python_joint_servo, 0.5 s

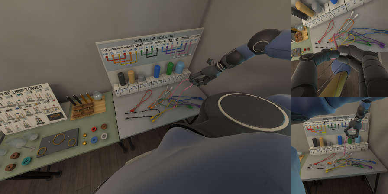R joints 73 127 -80 137 -52 9 -132, 353 -622 409, 44 18 -88, -46 -79 -39, 0, tips 0 -11 159, 15 5 161, -15 5 160. Torso joints 875. Base. Head -34 52. Camera 112 -53 904, 51 -35 -79, -57 -82 -1
arm.servo_j([1.280, 2.223, -1.397, 2.396, -0.911, 0.151, -2.301])
arm.gripper.move(0.000)
arm.move_thumb(0.000, -0.011, 0.159)
arm.move_index(0.015, 0.005, 0.161)
arm.move_middle(-0.015, 0.005, 0.160)
torso.move(0.875)
base.move(0.000, 0.000, 0.000)
head.move(-0.601, 0.901)

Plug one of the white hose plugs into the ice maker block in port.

arm.servo_j([1.280, 2.224, -1.397, 2.396, -0.910, 0.151, -2.302])
arm.move_thumb(0.000, 0.004, 0.149)
arm.move_index(0.015, -0.007, 0.153)
arm.move_middle(-0.015, -0.007, 0.153)
